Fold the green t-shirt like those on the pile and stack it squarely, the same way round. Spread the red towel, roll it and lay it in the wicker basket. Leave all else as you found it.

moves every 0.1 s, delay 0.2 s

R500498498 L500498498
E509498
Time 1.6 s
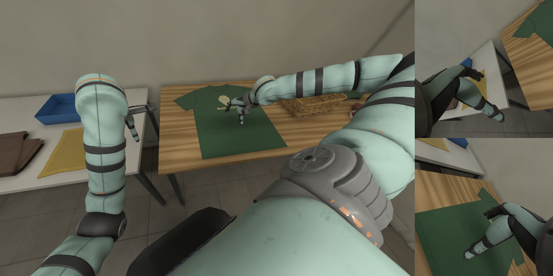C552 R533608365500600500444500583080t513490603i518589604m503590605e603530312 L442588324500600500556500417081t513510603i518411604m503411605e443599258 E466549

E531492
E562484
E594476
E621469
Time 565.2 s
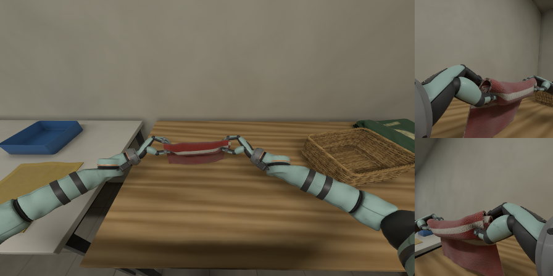C540 R516595348406533512491445583009t517531603i518552605m503552606e610588273 L464595347593533513492555417009t517477605i518455606m508455605e382584263 E500530

R503489492516499503500 L503488493517502497500t500461481
R502490492518498503500 L502490493518502497500
R502491493518498503500 L502491493518501498500
R503491493518498503500m501486494 L503491493518502498500
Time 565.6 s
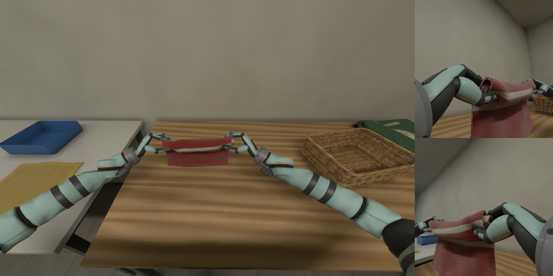C540 R518589345405527517492428569008t518531603i517552606m503552606e611592269 L465588345595526518493573432009t519476605i518455606m507455605e384590260 E500530

R503491493518498503500 L503491493518502497500e514518501
R503491493518498502500 L502491493518502497500e514517502
R502490493518498502500t499530484 L502491493518502498500
R502490494518498502500i499475488 L502490493518503498500i496528484
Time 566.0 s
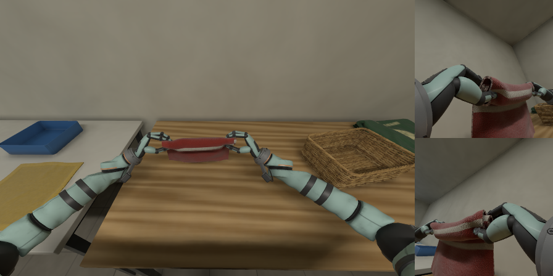C540 R519585342404518520493411546008t519531603i517552606m503550606e609595269 L466585342596518521494589454008t521475605i518455606m507455605e388597260 E500530

R502490493518497502500 L502490493519503498500
R502491493518497502500 L502491494518502499500
R503491493518497502500 L502490494518502499500m497511494
R503490493518497501500 L503490493518503499500
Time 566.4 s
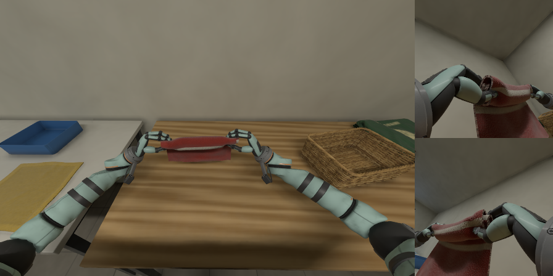C540 R520581340403510520494402520007t520532602i517552606m503550606e607597270 L467581339597510521494598481007t523474604i518454606m507456605e393601262 E500530

R503490494518497501500 L503490493518503499500i496529484
R502491494518497501500 L502491494518503499500t494464482
R502494494518497501500 L501494494518503499500
R502499495518497501500 L501499495518503500500
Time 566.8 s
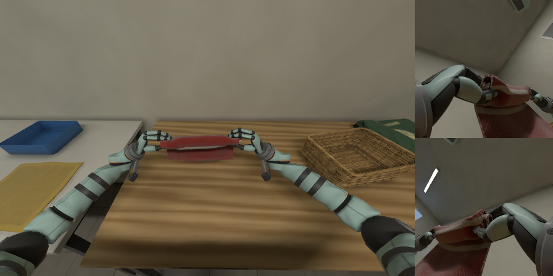C540 R521577337402503518496400492006t521532602i517552606m503549606e604596272 L468577337598503519495600508005t525474604i518454607m507457605e396601265 E500530

R502503495518497500500 L502503495518503500500
R502504495518498500500m501488494 L502504496518503500500m498510494
R502504496518498500500 L501504496518502501500
R501504496518497499500 L501504495518502501500m499510494
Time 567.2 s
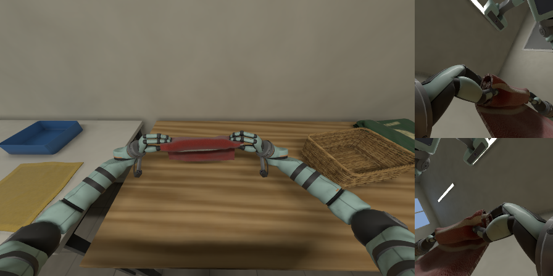C540 R522578335401498514497407465005t523533602i517552606m503548605e600596276 L469578335599498515496594535004t527473604i518454607m506458604e401601270 E500530

R501503495518497499500t495528485 L501504495518503501500t491465482
R502504495518497499500 L501503496519503501500
R502503496518497499500i500474488 L502503495519502501500i496530484
R502503496518498499500t494528485m501489494 L502503495518502501500
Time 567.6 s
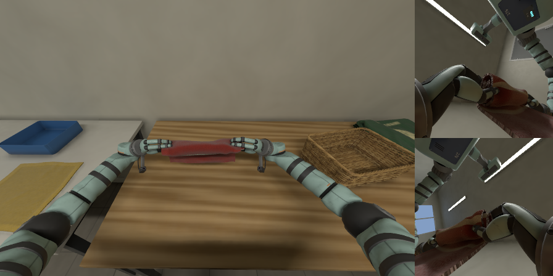C540 R522580334401495509498420440004t524533602i517552606m503547605e597594280 L470580333599496510497580560001t530471603i518454607m505461603e404598275 E500530

R502503495518498499500 L501503495517502502500m499507496
R502503495516498499500 L501502496516502502500
R501502496514498499500 L501502496514502501500
R501501497510499499500 L501501497510501501500i496529483m501505497
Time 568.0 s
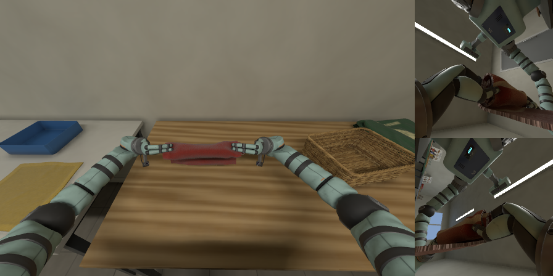C540 R523582332400495505499439421002t525534602i516553606m503546605e594591283 L470582332600496507497561579000t531471603i518455606m504463602e406595279 E500530

R501500497506499499500 L500500497506501501500
hold
Ri501473488 L500498498501500500500t487465483
hold
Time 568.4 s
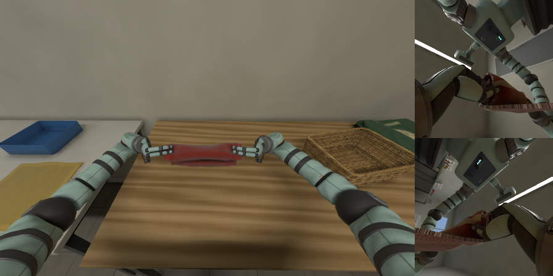C540 R523584331400496502500449414002t526535602i516552606m503546604e593589285 L471583331600497504498550586000t532471603i518456606m504465601e407592281 E500530

hold
Rt493528484i501473487
hold
hold
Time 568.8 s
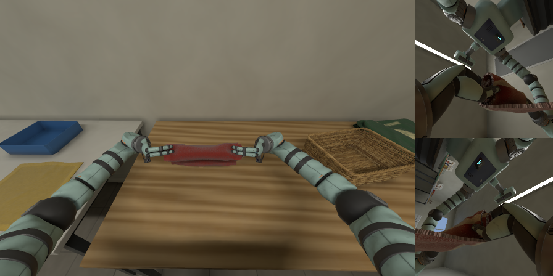C540 R523584331400496502500449414002t526534602i516552606m503546604e593589285 L471583331600497504498550587000t532470603i518456606m504465601e407592281 E500530

R500499498501500500500 L500500497501501500500
R501502497502499499500 L499503497502501501500
R501507496505498498500 L499508496504502502500
R501512495507498497500 L500513495507502502500
R501516494508498497500 L500516494508502503500
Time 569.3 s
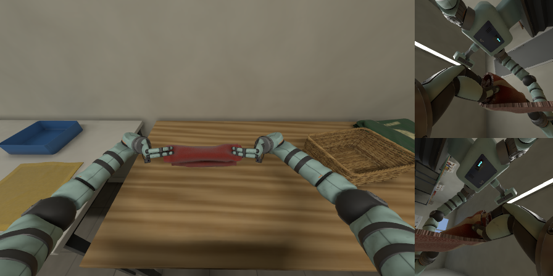C540 R523585331400497501500451413002t526534602i516552606m503545604e593589285 L471585331600498503498548588000t532470603i518456606m504465601e407592282 E500530

R501517494508499497500m501490495 L499517494508501503500
R500518494508499496500 L499518494508501503500
R500518494508499496500 L499518493508501504500
R501517494508500497500 L499517493508500504500
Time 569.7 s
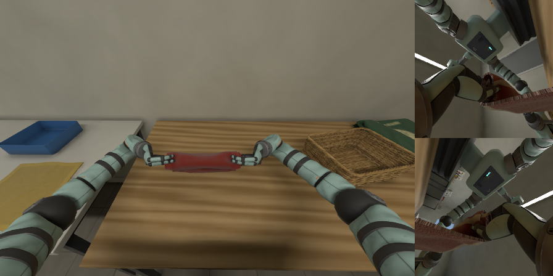C540 R523593329400501500500462408001t527534602i516552606m504545604e593588285 L471593329600501501499538592000t533470603i518456606m504465601e407591282 E500530

R501517494509500497500 L499517494509500503500
R501518494509499496500 L499518494509501504500
R501518494508499496500 L499518495508501504500
R501517498509499496500 L499517499509501504500m500503499
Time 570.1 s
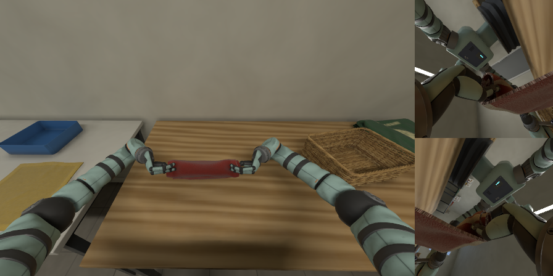C540 R523601327400506500499474403000t528534602i516551606m505544604e593589285 L471602327600506501498526596000t534470603i518456606m504466600e407592281 E500530

R502516504510499496500 L499516504510501504500
R502516507510499496500 L499516507510501505500
R501517507510498496500 L499516507510501505500
R501515508511498496500 L499514508511501505500t485466483
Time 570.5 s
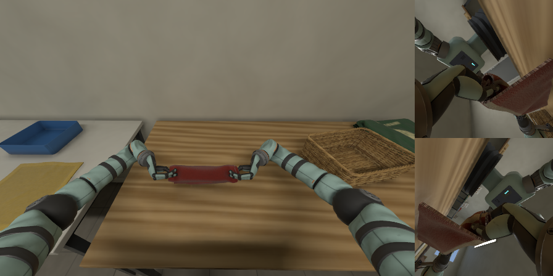C540 R523610328401511500499487401000t528534602i516551606m505543604e592589286 L471610328599511500498513599000t534470602i517457606m504467600e408591283 E500530

R501511510513498496500 L498511511513501504500i496527484
R501508512515498496500 L498509513515502504500
R502508514516497496500t490528485 L498508513516503504500
R502508514516497496500 L498507513517503504500
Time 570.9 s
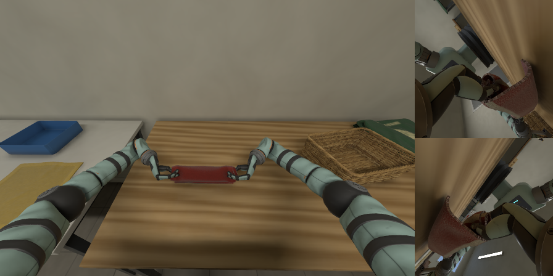C540 R523617333401516499502505400000t529535602i516550606m505543603e586586290 L471617333599516501500495600000t535469602i517458605m504468600e412588287 E500530

R502507513517497496500t490528485 L498507514517503504500
R502505510514497496500 L498505511513502504500
R503503506509498497500i501474488 L498502506509501503500t484467483
R502501502505499498500 L498501502506501502500
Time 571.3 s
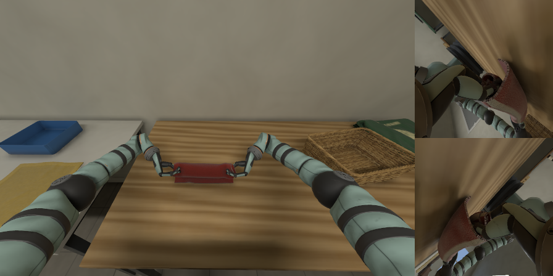C540 R523621340402520499507528404000t530535602i516550606m505542603e580582294 L471621339598520500506472596000t536469602i517459605m504469600e419583291 E500530

Rt489528484m499493496
Ri501474487m499493496
Rt489529484
hold
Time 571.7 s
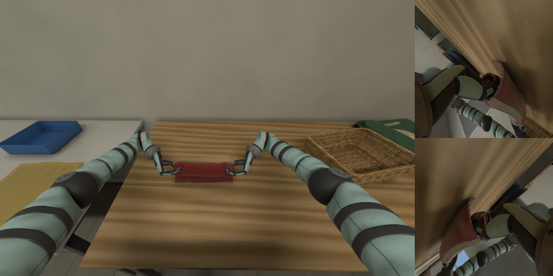C540 R523622341402522499509533406000t530535602i515550606m504541603e577580295 L471622341598522500508466594000t537469602i517460605m504469599e420582293 E500530

R503499497502500499500 L497498498501499501500
R503499498504500499500 L497498499503500501500
R504499498507499498500 L497499499507501502500
R505501498511498497500 L497499499511501503500
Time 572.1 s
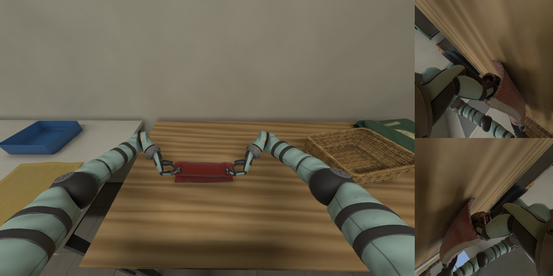C540 R523622341402522499509535407000t530535602i515550606m502541603e578580295 L471622341598522500507465594000t537469602i517460605m504469599e420582292 E500530

R504501499514497497500 L496500500514502503500
R503501499515497497500 L496500500515503503500
R504502499515497497500t489529484 L496501500515503503500
R504502500514496497500 L496501500514503503500
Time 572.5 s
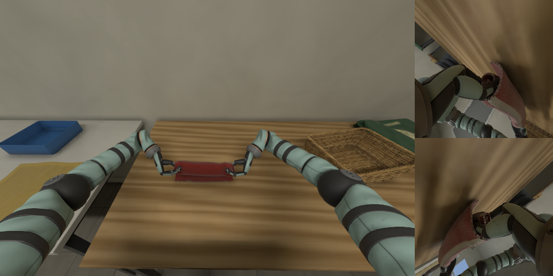C540 R523623342403524500513550414000t530536602i515549606m502541603e582580294 L471623341597525501512450586000t537468602i517460605m504469599e416582291 E500530

R504501500514496497500m502494497 L496500501514503503500
R504501500515496497500i501474487 L496501501514503503500
R504501500515496497500m501493497 L496501500515503503500
R504501501514496497500 L496500500515504503500
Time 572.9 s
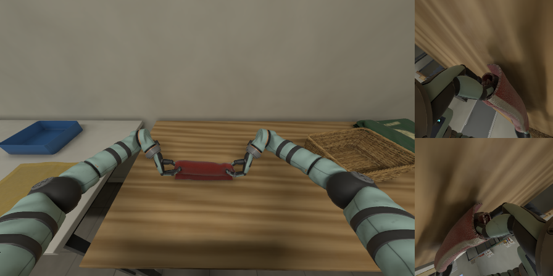C540 R523624342404527500519567428000t531536602i515549606m504540603e587580292 L471624342596528501518434573000t538467601i517461604m504469599e411582289 E500530

R504501501514496496500 L496501500514504503500
R504502500514496496500 L496501500514504503500e494504495
R504502499514496497500t487529484i500475487 L496501500514504503500i497522486
R504502498515496497500 L497501499514504503500
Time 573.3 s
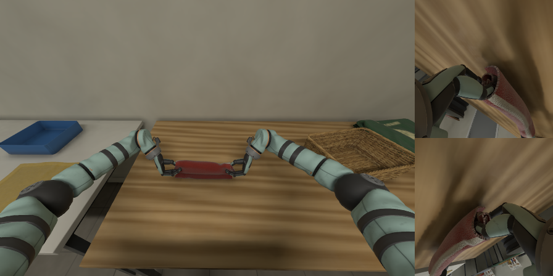C540 R523625343405531499526579445000t533536601i516548605m506539603e591580290 L471625343595531501525421556000t538467601i517462604m504469599e407582287 E500530

R504502498514496496500 L497502499514504503500
R504502499514495496500 L496502499514504503500
R504503499514495497500 L496501499514504504500
R503502499514495497500 L496501499514505504500
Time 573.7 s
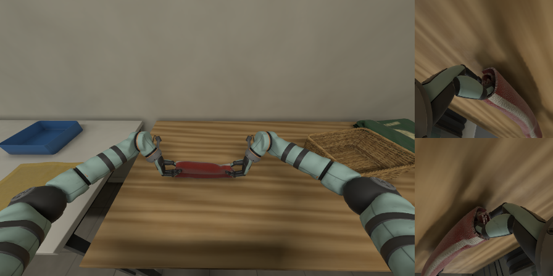C540 R523627343406534500532588465000t533536601i516547605m506538603e595580288 L471627343594534501532412536000t538466601i517463604m504469599e404584284 E500530

R504502499514495496500 L497501499514505503500
R504502499514495496500 L497501499514505503500
R503501499511496497500e504504496 L497501499512504502500t481471486
R503501499507497498500 L497500499508502501500
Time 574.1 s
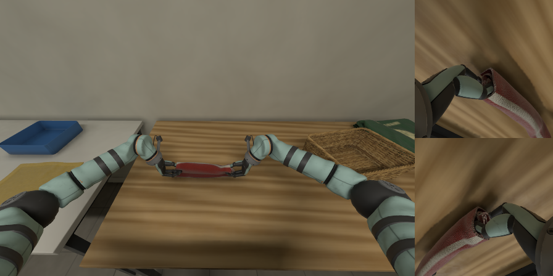C540 R523629343408538500538592487000t534536601i516547605m505538602e598580286 L471629342592538501538409515000t539465600i517464603m504469599e401585282 E500530

R503500499504499499500 L497499500504501501500
R503499500502500499500
hold
R503498499
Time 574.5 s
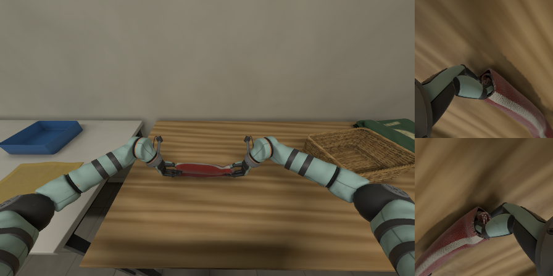C540 R523630343408540500539592497000t534537601i516546605m505538602e600582285 L471629343592540501540408504000t539464600i517464603m504469599e399585280 E500530

hold
hold
R500498499500500500500 L500498499500500500500
hold
hold
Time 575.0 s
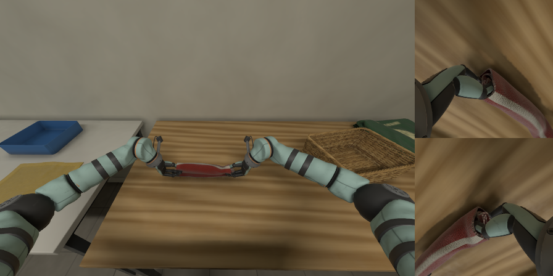C540 R523630343408540499540592497000t534537601i516546605m505538602e600581285 L471629343592540501540408504000t539464600i517464603m504469599e399585280 E500530

hold
hold
R500498499500500500500 L500498499
hold
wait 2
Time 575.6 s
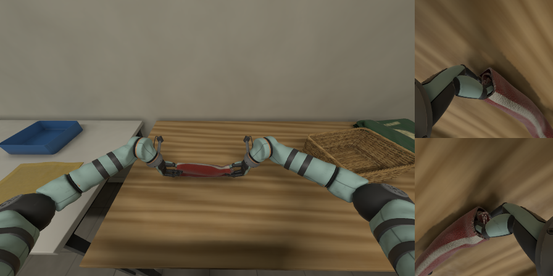C540 R522629342408539499539592497000t534537601i516547605m505538602e599582285 L471629342592540501540408504000t539464600i517464603m504469599e399585280 E500530

R500498499 L500498499
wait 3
Rt488528485 Lt484473487i497519488
Rt487519491i500485492m499502499 Lt483481492i499509494m500493502
Rt484498501i501503499m498515503 Lt480501502i501487503m500480506
Rt482481504i501514500m499523504 Lt478518505i501475503m500471506
Rt481477504i502516500m499521503 Lt476522505i500477502m499477503
Rt481479501i503512499m499514500 Lt477521503i500477499m499486501
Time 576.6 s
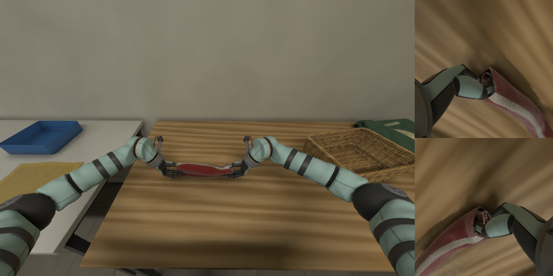C540 R522629343408539499539592497001t533535601i516551605m504546604e599582285 L471629343592540501540408504000t539465600i517460604m504456604e400585280 E500530

Rt484486498i502508499m499506499 Lt483512499i500487498
Ri501502500m500502500 Lt494503500i500496500m500497500
Rt497500500i499498500 Lt500498500i500502501
Rt504510501i499495500m500498500 Lt503496501i500504501
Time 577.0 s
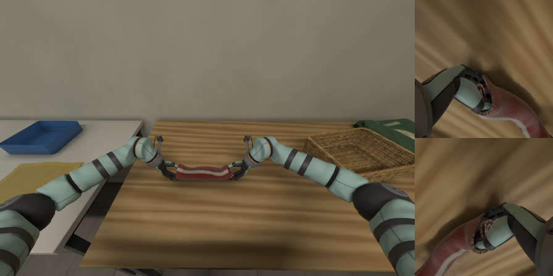C540 R522629343408539499539592497041t509511603i518566605m503563605e599581285 L471629343592540501540408504040t510488604i517433604m503438606e399585280 E500530

Rt507524497i499488498m500494498 Lt502498500
Rt507533491i499481496m500490497
Rm500490497
Rt502511497i500492498m500493499
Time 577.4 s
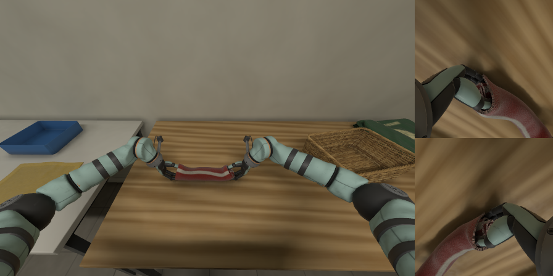C540 R522629343408539499539592497022t512524603i517558604m503560604e599581285 L471629343592540501540408504035t512485604i517437605m503437605e399585280 E500530

Rt501504499i500496499m500495500 Lm500499500
Rt500501500i500498500m500496500
Rt500500501i500499500m500497500
Rt499499501i500499500
Rt499499501i500500501m500498500
Rt499499501 Lm500498500
Rt499499500
hold
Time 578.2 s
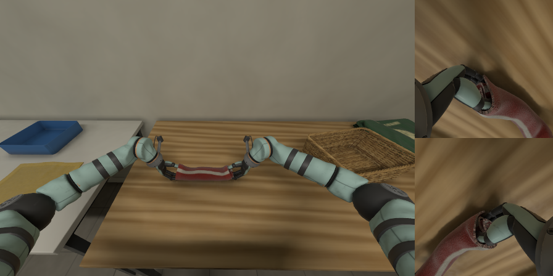C540 R522629343408539499539592497018t513525604i517556605m503555605e599581285 L471629343592540501540408504035t513485604i517437605m503437605e399585280 E500530

hold
R503498499t499500500i501501500m500499500
R505498500501501499500t499494500i501505500m500505500
R504497500t499489500i500510500m500511500 Lm500498501
R501497499t500488500i500511500m500512500
R500497499t500490500
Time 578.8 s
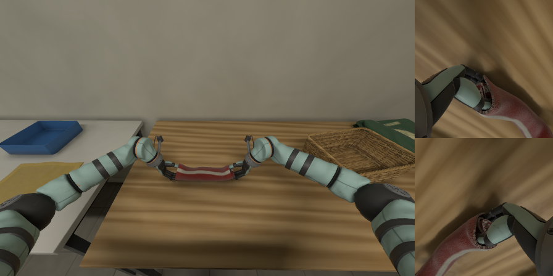C540 R524629343408540500540592497025t513521604i518559605m503558605e600581285 L471629343592540501540408504035t513485604i517437605m503437605e399585280 E500530

R500497499t500493500
R500497499t500495500
Rm501502500
hold
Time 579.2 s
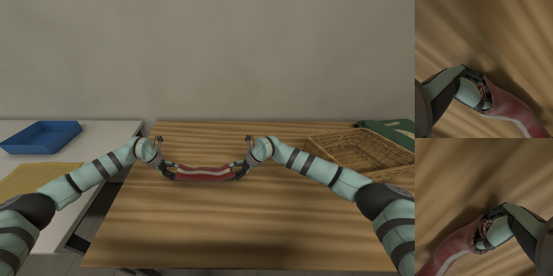C540 R524629343408540500540592497045t513509604i518568605m503567605e600581285 L471629343592540501540408504035t513485604i517437605m503437606e399585280 E500530

Lm500498500
Rt500500501
R501498499t500501501 L496499499
R502498499t500502500m499500500 L492499499
R503498499t500505500i500497500m500498500 L492498499501499501500
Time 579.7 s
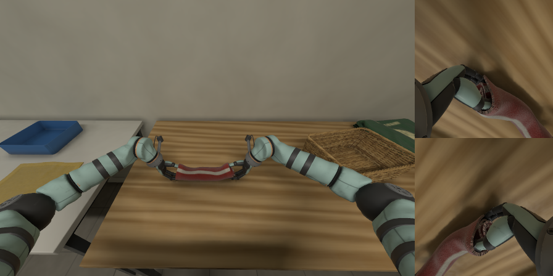C540 R524628343408540500540592497048t513508605i518568605m504568605e600581285 L471629343592540501540408504035t513485604i517437605m503437605e399585280 E500530

R505498499500499500500t501512498i500492499m500496499 L492498499
R506498499t501520497i500487498m500492499 L492498499
R506498499t501513498i500490499 L493498499
R506497499t500505500i500495500m500495500 L494498499500501500500
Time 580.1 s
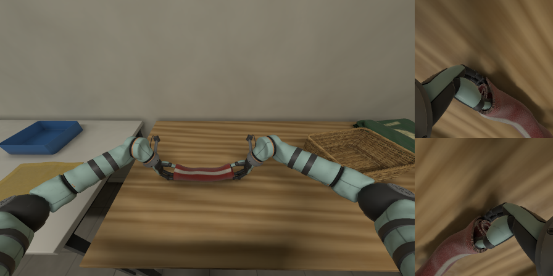C540 R526628343408540499540592497035t513516604i518563605m504566605e601580284 L467629343591541502541409504036t513485604i517437605m503436605e397585279 E500530

R506497499m500496500 L493497499
R506498499t499499500 L493497499
R506497499500499499500t499499500m500497500 L493497499m500501500
R506497499 L493497499500500501500
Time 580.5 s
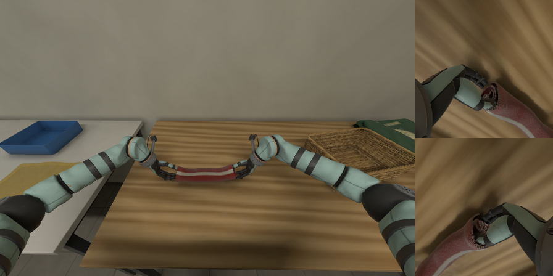C540 R528628343408540499540592497022t514523604i518556605m504559605e603580283 L464629343591541501541409504036t513485604i517437605m503435606e396584278 E500530

R506497499500500499500t500499500 L493497499
R506497499 L494496499500500501500m500501500
R507497499500500499500t500499500i500500501 L494496499
R507496499 L494496499500500501500
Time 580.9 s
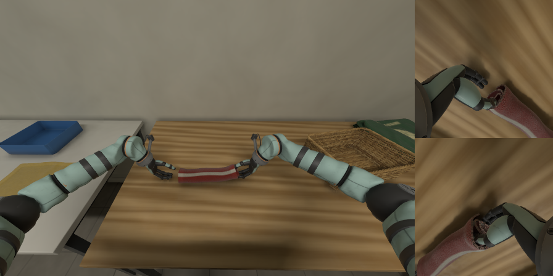C540 R531627343409542499542591497023t513521604i518556605m504558605e604579283 L461628343591542501541409504036t513485604i517437605m503436605e395583277 E500530

R506496499500500499500t500499500 L493497499500500502500
R507496499 L493497499
R507496499500500499500 L494496499
R505497499500500499500 L496496499
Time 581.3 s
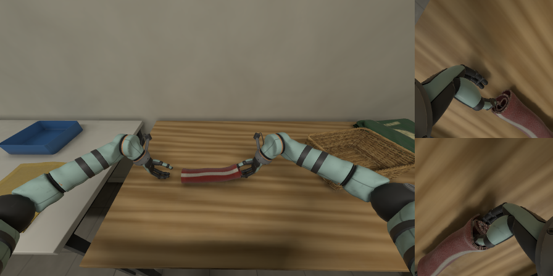C540 R534626343410543499543590497024t513520604i518557606m504557605e605577283 L458627343590543501543410504035t513485604i517437605m503437605e393581277 E500530

R503498499 L497497499500500501500
R502498499 L498498499
hold
hold
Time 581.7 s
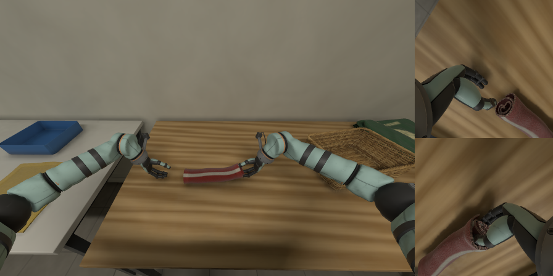C540 R536626343410544499544590497025t513519604i518556606m504557605e606576282 L456626343590544501544410504035t513485604i517437605m503437605e392580277 E500530

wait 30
Rt499495501i500509500m500508501
Ri500512500m500513501
Ri500512500m500512500
hold
hold
